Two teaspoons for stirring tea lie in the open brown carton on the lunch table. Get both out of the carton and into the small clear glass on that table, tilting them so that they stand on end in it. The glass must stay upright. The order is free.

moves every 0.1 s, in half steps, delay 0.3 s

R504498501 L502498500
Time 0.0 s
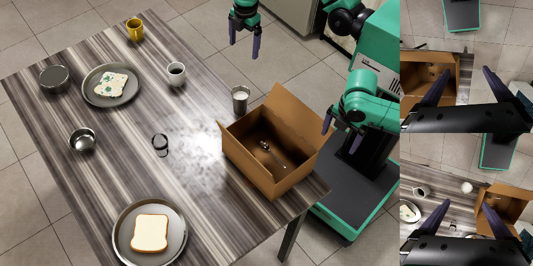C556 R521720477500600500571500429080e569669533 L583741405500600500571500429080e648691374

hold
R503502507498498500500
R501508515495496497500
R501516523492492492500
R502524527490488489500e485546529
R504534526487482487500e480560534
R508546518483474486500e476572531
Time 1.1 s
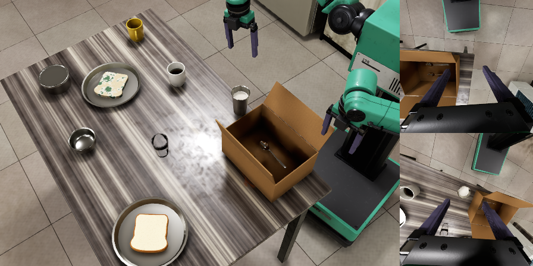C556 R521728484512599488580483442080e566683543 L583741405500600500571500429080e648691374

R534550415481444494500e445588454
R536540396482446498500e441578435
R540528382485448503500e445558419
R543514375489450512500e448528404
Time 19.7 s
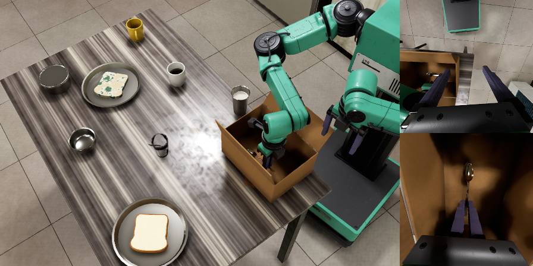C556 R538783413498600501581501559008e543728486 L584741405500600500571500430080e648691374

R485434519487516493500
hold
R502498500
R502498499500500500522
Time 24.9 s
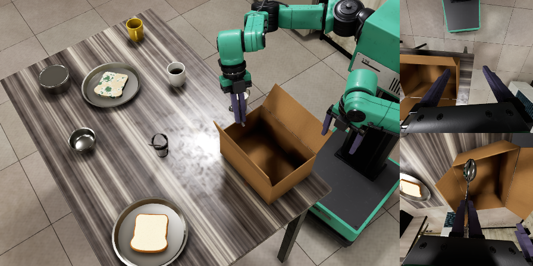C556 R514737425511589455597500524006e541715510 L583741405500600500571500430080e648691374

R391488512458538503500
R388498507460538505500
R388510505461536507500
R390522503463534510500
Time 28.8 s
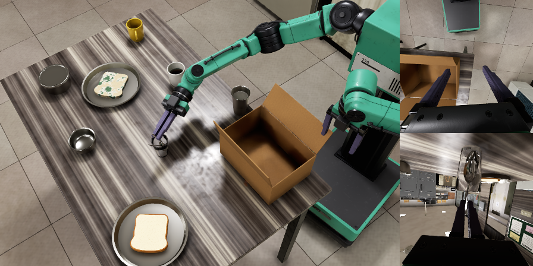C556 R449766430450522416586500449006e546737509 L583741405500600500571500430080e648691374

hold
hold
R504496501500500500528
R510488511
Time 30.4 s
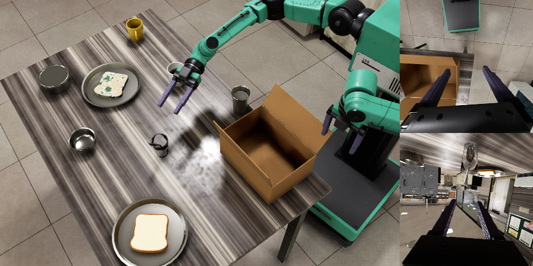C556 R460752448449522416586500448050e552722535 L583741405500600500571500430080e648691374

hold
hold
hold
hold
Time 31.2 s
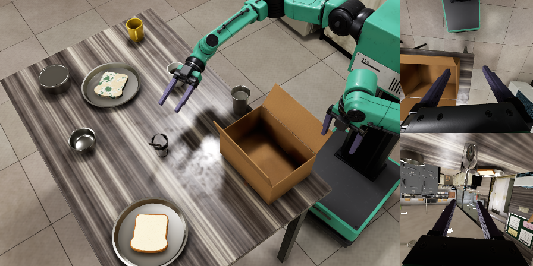C556 R460751448450521416586500448050e553721536 L583741405500600500571500429080e648691374

done
